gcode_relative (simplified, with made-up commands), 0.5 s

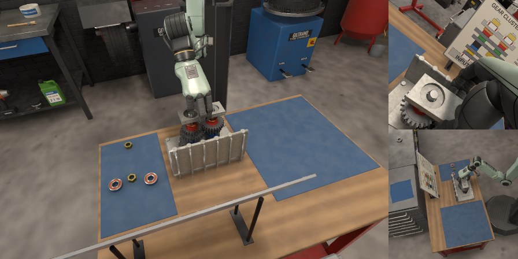R 536 104 194, -1 -1 -100, 86 52 -2, 52, tips 20 20 149, 30 91 150, 8 91 150, -14 51 67. Base. Camera 1082 241 666, -68 -20 -70, -23 97 -6

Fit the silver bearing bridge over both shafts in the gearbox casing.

G91 G1 X0.5 Y0.2 Z-24.5 A0.0 B0.0 C0.0 S37.0
